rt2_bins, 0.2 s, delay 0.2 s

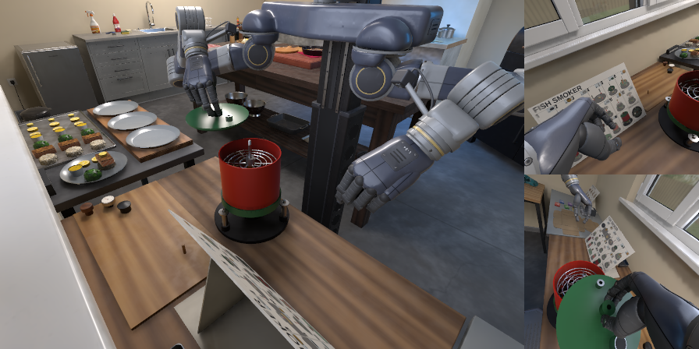R 358 -79 317, -16 13 -98, 65 76 -1, 19, tips 15 27 124, 24 61 125, 6 60 125, -10 43 56, -22 42 51. L 369 349 279, -7 -37 -93, -98 20 -1, 7, tips 15 -31 125, 15 -63 126, 7 -43 74, -10 -40 66, -22 -39 60. Base. Camera 741 526 582, -56 -61 -56, -74 67 0

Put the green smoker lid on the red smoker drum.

0 125 162 121 127 128 126 244 128 128 128 128 128 128 128 128 128 128 128 128 128 128 128 128 128 128 128 128 128 235 128 128 128 128 128 128 128 128 128 128 128 128 128 128 128 128 128 128
